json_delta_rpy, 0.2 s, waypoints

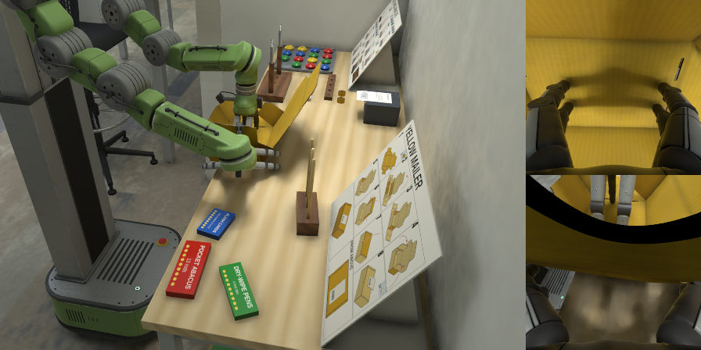R 543 -102 866, -13 78 -61, 98 18 2, 126, tips 19 -101 127, 18 103 128, -18 102 129, -18 -102 129. L 526 35 865, 0 0 -100, -1 100 0, 125, tips 19 71 147, 18 -70 147, -18 -71 147, -18 71 147. Base. Camera 800 -1158 1583, -15 80 -58, 98 19 2

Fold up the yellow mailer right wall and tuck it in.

{"right": {"position": {"x": -17.9, "y": 1.2, "z": -9.5}, "rotation": {"roll": 1.7, "pitch": -4.6, "yaw": -0.2}, "thumb": {"thumb_x": -0.6, "thumb_y": -0.3, "thumb_z": 0.4}, "index": {"index_x": 0.0, "index_y": -0.6, "index_z": 1.1}, "middle": {"middle_x": 0.0, "middle_y": 0.0, "middle_z": -0.1}, "ring": {"ring_x": 0.0, "ring_y": -0.3, "ring_z": 0.0}}, "left": {"position": {"x": -3.5, "y": 1.7, "z": -18.1}, "rotation": {"roll": 0.3, "pitch": 0.0, "yaw": 0.5}, "grip": 0.87, "thumb": {"thumb_x": -1.1, "thumb_y": -6.7, "thumb_z": 2.0}, "index": {"index_x": 0.0, "index_y": 6.8, "index_z": 2.4}, "middle": {"middle_x": 0.0, "middle_y": -0.7, "middle_z": 0.7}, "ring": {"ring_x": 0.0, "ring_y": -0.5, "ring_z": 0.8}}}
